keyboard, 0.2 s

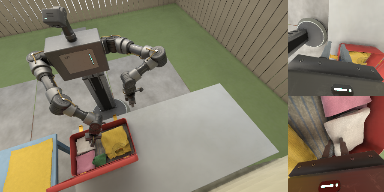R -440 1108 346, -37 92 -13, -87 -39 -30, 22. L -119 944 585, 0 100 0, 23 0 -97, 30. Base. Camera 1146, -2 82 57, 100 3 0

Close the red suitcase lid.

R> d8 w3 i1 l3 z3
